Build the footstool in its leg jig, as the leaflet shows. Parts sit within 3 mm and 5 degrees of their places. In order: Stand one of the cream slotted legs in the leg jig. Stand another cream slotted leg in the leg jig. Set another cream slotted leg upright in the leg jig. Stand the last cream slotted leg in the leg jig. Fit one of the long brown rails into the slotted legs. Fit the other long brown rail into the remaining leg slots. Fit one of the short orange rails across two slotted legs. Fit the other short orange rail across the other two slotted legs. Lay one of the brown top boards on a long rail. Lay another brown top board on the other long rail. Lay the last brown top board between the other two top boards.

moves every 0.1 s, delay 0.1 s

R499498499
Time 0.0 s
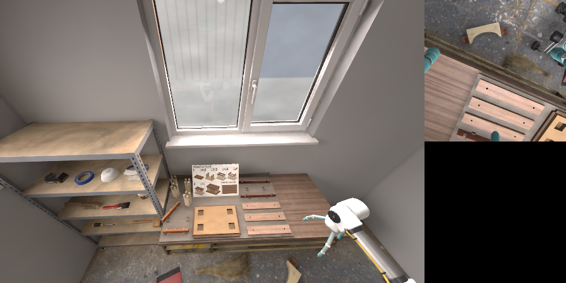C538 R644721324500600500400500505175t500404700i583548700m417548700e643661233 E503538

E491504
E467514
R498499499 E433528
E399542
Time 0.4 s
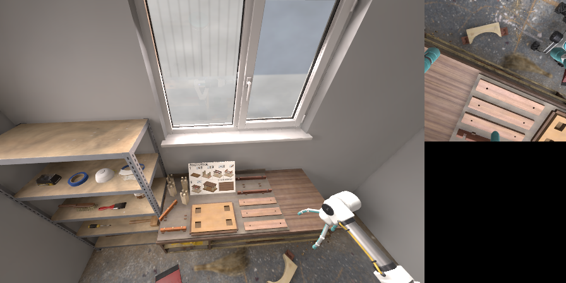C539 R637720333500600500400500498175t500404700i583548700m417548700e642661242 E500539

E374553
E362558
E366557
E385549
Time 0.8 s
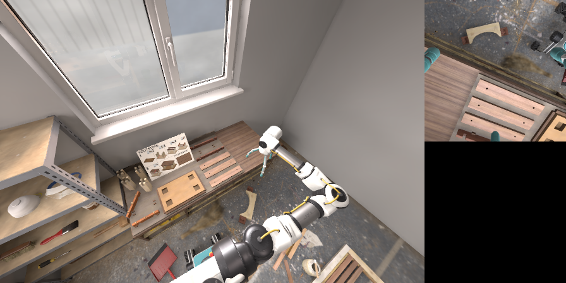C552 R569716389500600500413500450175t500404700i583548700m417548700e618656312 E471551

E417535
R500498498
hold
hold
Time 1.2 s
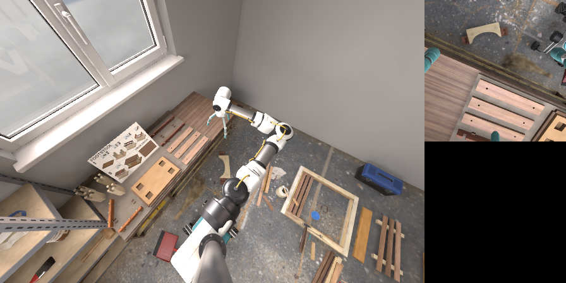C560 R511713405500600500435500424175t500404700i583548700m417548700e583653350 E451560

hold
hold
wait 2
B499500503
B497500513
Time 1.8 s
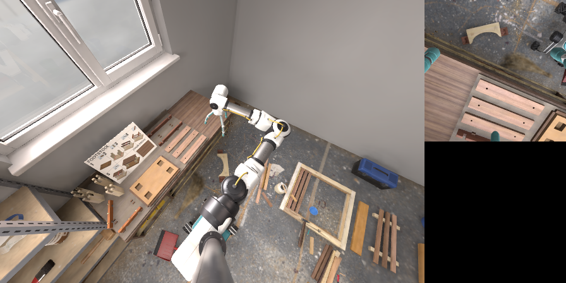C560 R508713406500600500436500423175t500404700i583548700m417548700e581653351 E450560

B494501528
B491501543
B487501557
B485501567
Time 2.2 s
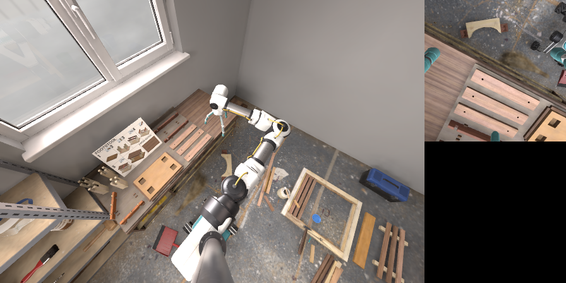C560 R508713406500600500436500423175t500404700i583548700m417548700e583653349 E450560

B484502573
B484502575
B484501574
B485501569
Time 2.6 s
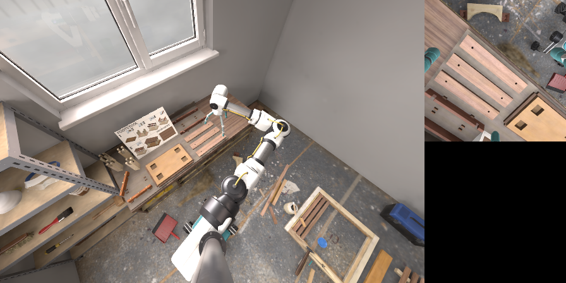C560 R508713406500600500437500423175t500404700i583548700m417548700e584653349 E450560

B487501559
B489501547
B493500533
B496500517
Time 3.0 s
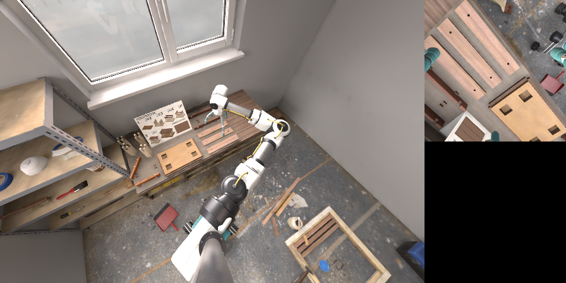C560 R509713406500600500437500423175t500404700i583548700m417548700e583653350 E450560

B500501510
B501501517
B503502532
B503503547
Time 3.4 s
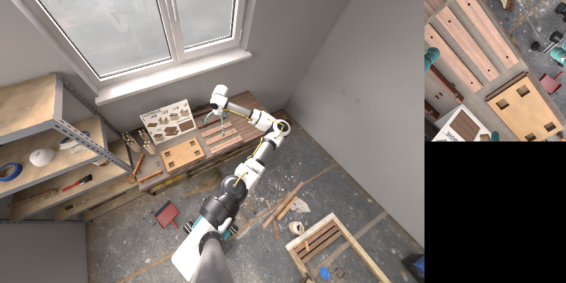C560 R508713406500600500436500423175t500404700i583548700m417548700e582653350 E450560

B505504559
B505504569
B506504574
B506505576
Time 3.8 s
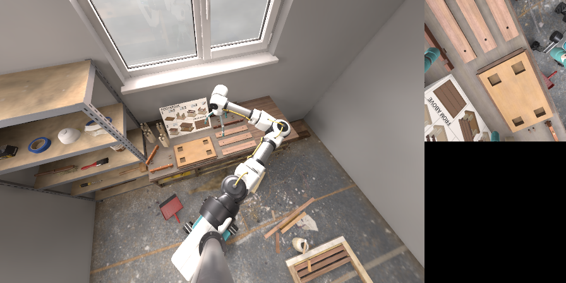C560 R508713405500600500437500423175t500404700i583548700m417548700e584653348 E450560

B506504573
B505504568
B504503559
B503503546
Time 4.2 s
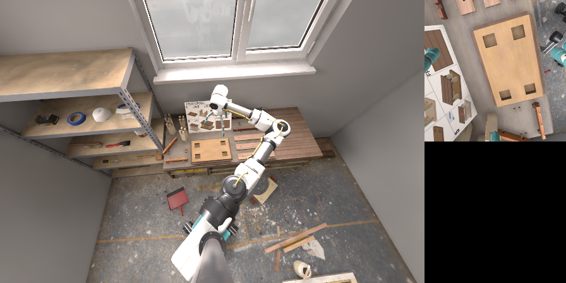C560 R508713405500600500437500423175t500404700i583548700m417548700e584653349 E450560

B502502531
B501501515
hold
hold
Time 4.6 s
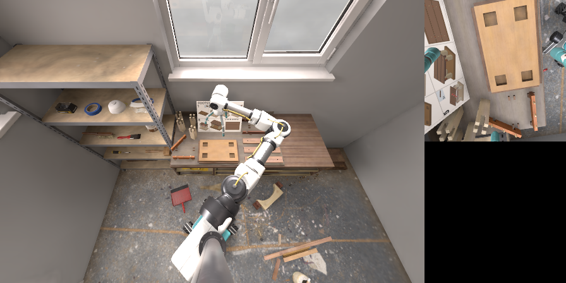C560 R509713406501600500437500423175t500404700i583548700m417548700e582653351 E450560

hold
hold
hold
hold
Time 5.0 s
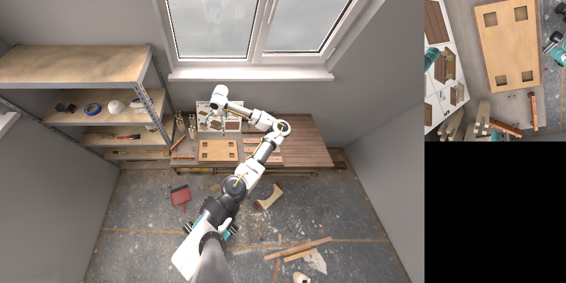C560 R509713406500600500436500423175t500404700i583548700m417548700e581653351 E450560

hold
R500498498
Re500505500
Re499509501
R500498498e498515501
Re498518502
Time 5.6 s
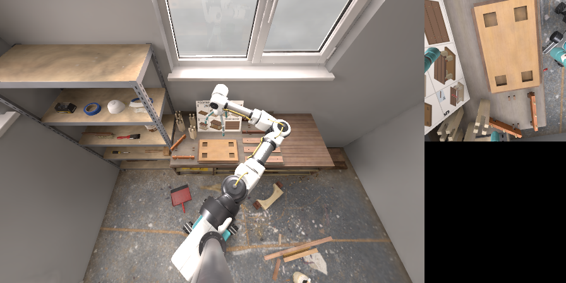C560 R509711406500600500437500423175t500404700i583548700m417548700e581653351 E450560

R500497498e497522503
Re496524503
Re495526504
Re494526504
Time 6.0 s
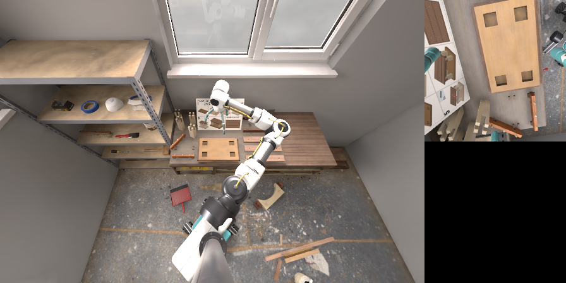C560 R509704405500600500436500423175t500404700i583548700m417548700e581652351 E450560

Re494526505
Re494525505
R500499498e495522504
Re495519504
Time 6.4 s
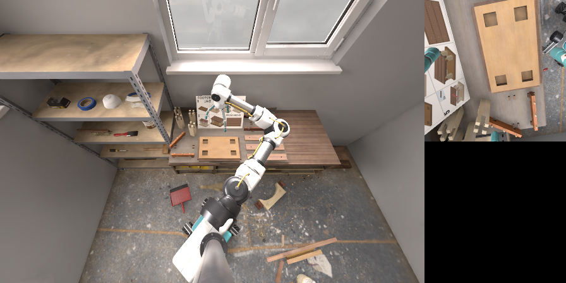C560 R510696404500600500437500423175t500404700i583548700m417548700e580652352 E450560

Re496515503
hold
hold
R500499498
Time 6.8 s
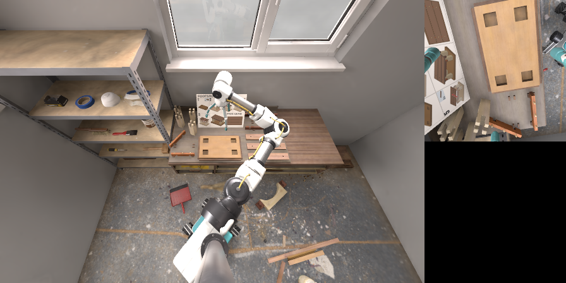C560 R511691403500600500437500423175t500404700i583548700m417548700e580652352 E450560

hold
hold
R492505501500506501500t500504500i497498500m503498500
R483511505501512502500t500509500i492495500m508495500
R473516508501519502500t500512500i490494500m510494500
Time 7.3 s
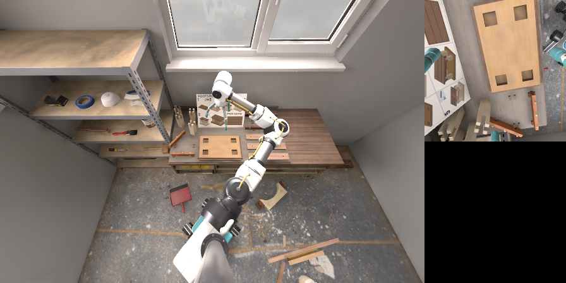C560 R510692404500600500434500424174t500406700i581547700m419547700e579652352 E450560

R467518510501522503500t500511500i490495500m510495500
R464518511501524503500t500511500i490495500m510495500
R464518512501524503500t500511500i490495500m510495500
R464518512501525503500t500511500i491494500m509494500
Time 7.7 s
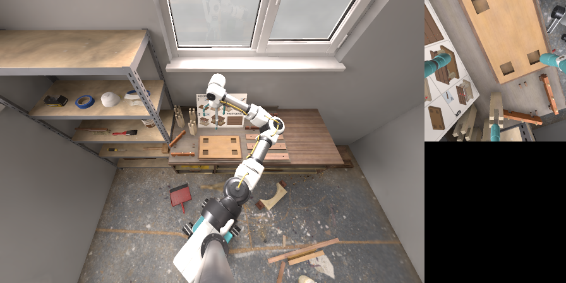C560 R500698407497600501419498442143t500422700i567539700m433539700e575653356 E450560

R464518512501525504500t500511500i491494500m509494500
R465519512501525504500t500511500i491494500m509494500
R465520511500524504500t500511500i490495500m510495500
R465521512500524504500t500511500i490495500m510495500
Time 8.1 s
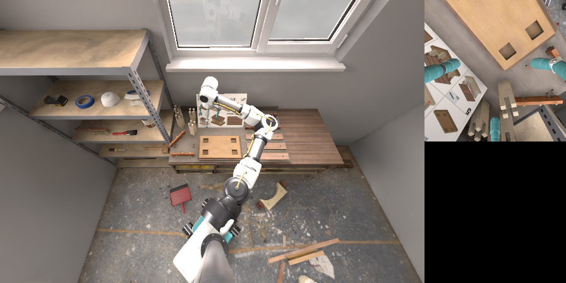C560 R489704412494600503406495466114t500437700i556532700m444532700e568655360 E450560

R465521511500524504500t500511500i490494500m510495500
R466522511500524504500t500504500i495497500m505497500
R466521511500524505500t500518498i477487497m523486497
R466522511499524505500t500503500i497499500m502498500
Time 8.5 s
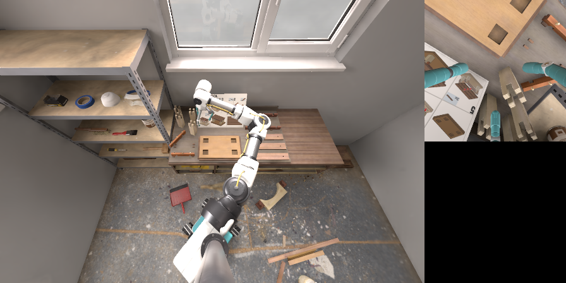C560 R477711416491600504401491492091t500448700i545526700m455526700e561657363 E450560

R465520511499524505500t500512498i487492498m513492498
R465520511499525505500t500493501i509505501m491505501
R464518511499524505500
R466517510499523504500
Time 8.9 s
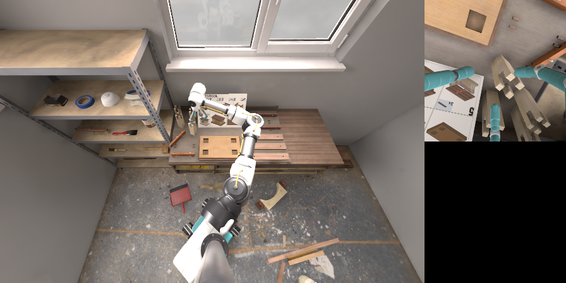C560 R466718420487599505403486519073t500455699i537521699m463521699e553660366 E450560

R471515509499520504500m497502500e478506506
R480511506499514503500e485503504
R489505502500508502500
hold
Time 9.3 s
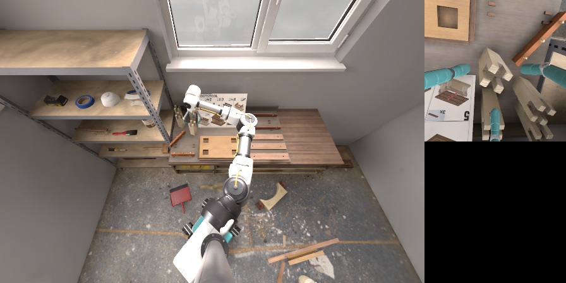C560 R457723423485599507409483539085t500451700i542524699m458524699e546662368 E450560

hold
R500498498
hold
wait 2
R500497497
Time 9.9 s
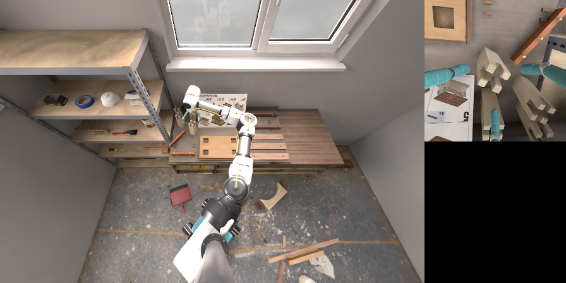C560 R457723423484599507410483541085t500451700i542524699m457524699e545661368 E450560

hold
hold
R501497498
hold
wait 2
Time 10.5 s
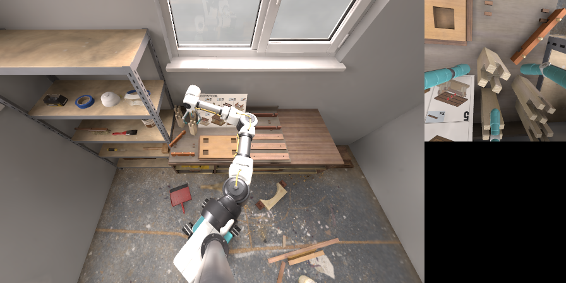C560 R457723423484599507410483541085t500451700i542524699m457524699e546661368 E450560

R499509499
R499521500
R499535502
R498542503
R499543503
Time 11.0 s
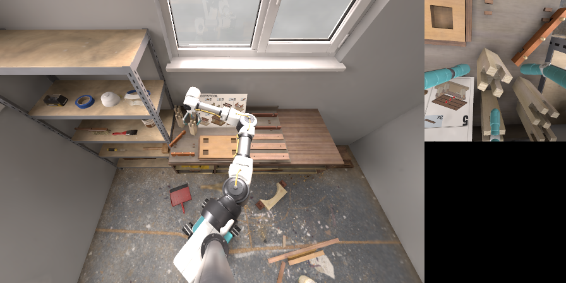C560 R457728424484599507410483541085t500451700i542524699m457524699e545663368 E450560

R499541501
R500534500
R500527499
R500516499
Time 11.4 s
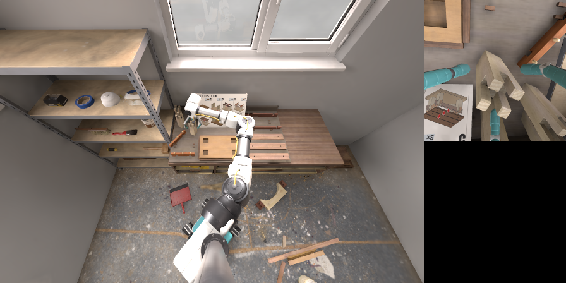C560 R456742425485599507410483541085t500451700i542524699m457524699e544667368 E450560

hold
hold
hold
hold
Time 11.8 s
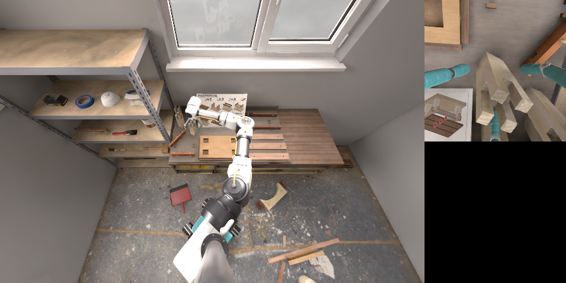C560 R456746425484599507410483540085t500451700i542524699m457524699e544668368 E450560

Rt500520500i482490500m518490500
hold
Rt500518500i483490500m517490500
Ri492495500m508495500
Ri489494499m513493499
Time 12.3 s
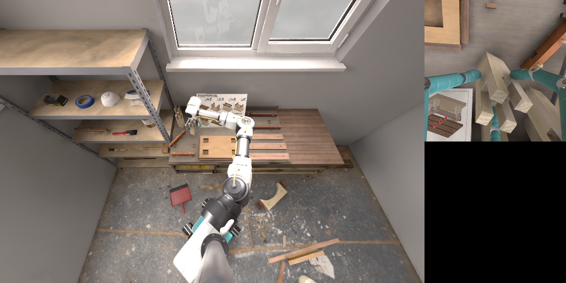C560 R456746425484599507410483540049t500471700i527515700m472515700e544668368 E450560

Rt500503499i484492498m518492498
Rt500505498i479491496m521492496
Rt500507498i475492494m525492494
Rt500509497i473494493m526494493
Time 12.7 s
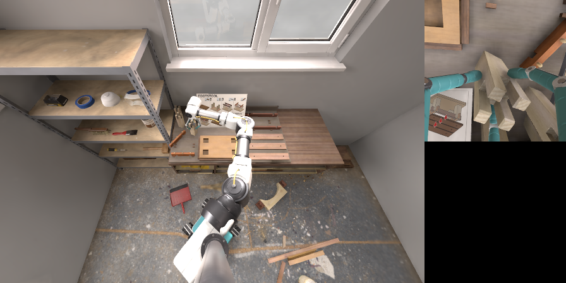C560 R456746425484598507410483540045t500471700i527512701m474512701e544668368 E450560

Rt500511497i472497493m527495493
hold
hold
R501491498
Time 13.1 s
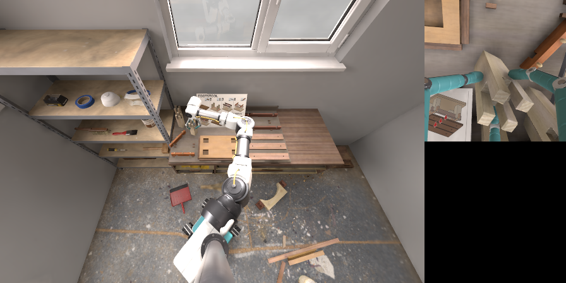C560 R456746425484598507410483540044t500474699i526515701m474514701e544668368 E450560

R501481497
R505468494
R510458488
R522455478e529483493
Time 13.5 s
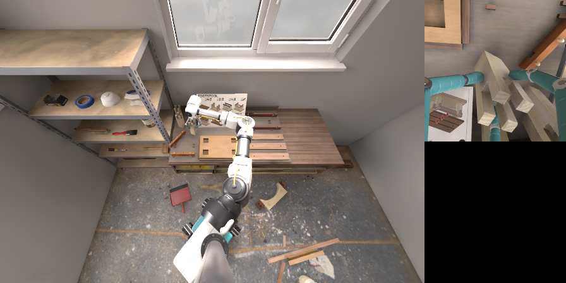C560 R457742424484599507410483540044t500474698i526515701m474515702e545667367 E450560

R533457469e542479488
R545465463500498500500
R552474460500496500500
R557484460499492500500
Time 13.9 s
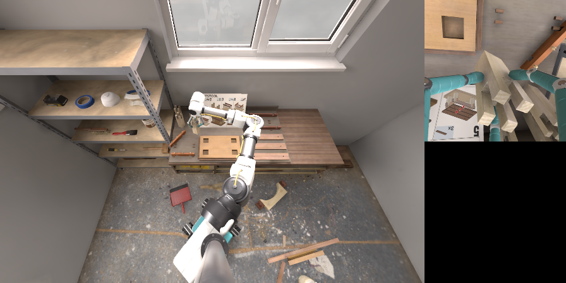C560 R465729417484598508410482540044t500474698i526515701m474515702e557661365 E450560

R560490461499490500500
R562495463499489501500
R563498465499489501500
R564501466499489501500
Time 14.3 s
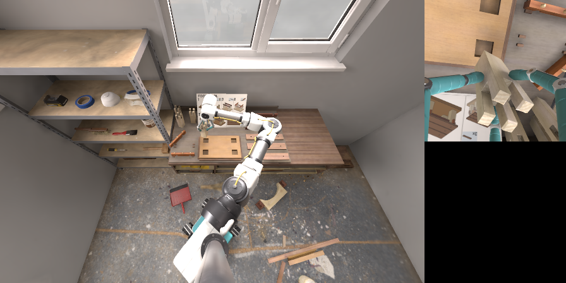C560 R484725405483598506407482532044t500474698i526515701m474515702e576656355 E450560

R564502467500488500500
R564504468500488500500e548483449
R564504468500488501500
R564505467500488501500
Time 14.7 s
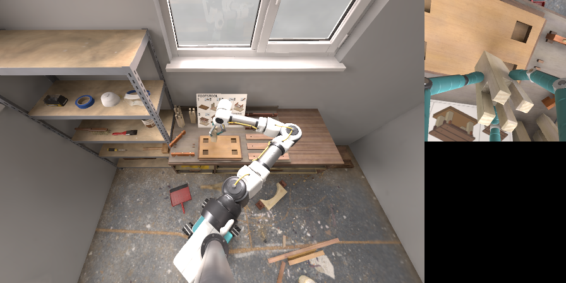C560 R504727395482598504404481520044t500474698i526515701m474515702e593649340 E450560

R564506466500489501500
R563506466500489501500
R561506466500489501500e528489442
R556507467500491500500e523492446
